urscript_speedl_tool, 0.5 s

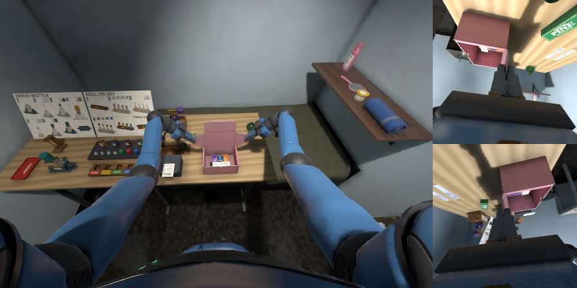R 174 678 572, -71 71 -3, 4 0 -100, 2. L -131 679 560, 71 71 3, -4 0 100, 7. Base. Head -2 52. Camera 854, 0 79 61, 100 0 0

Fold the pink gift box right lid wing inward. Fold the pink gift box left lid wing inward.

speedl(in_tool([0.000, 0.010, 0.001, 0.11, 0.00, 0.12]), a=5) # right
rq_move(255) # right
speedl(in_tool([-0.001, -0.010, 0.000, -0.12, 0.00, -0.12]), a=5) # left
rq_move(255) # left
set_base([0.000, 0.000, 0.000])
set_head([0.00, 0.00])
